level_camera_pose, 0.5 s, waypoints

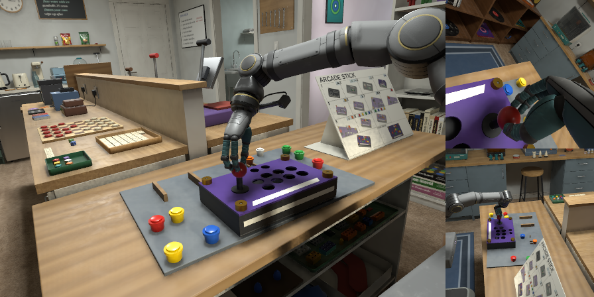R 20 229 580, -1 100 0, -58 -1 -81, 23, tips 12 21 104, 20 56 106, 5 57 105. Base. Camera 358, -2 31 95, 100 6 0
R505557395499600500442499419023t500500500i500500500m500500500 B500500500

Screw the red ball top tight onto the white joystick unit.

R505558395500600500400500510008t501506499i499497499m500497499
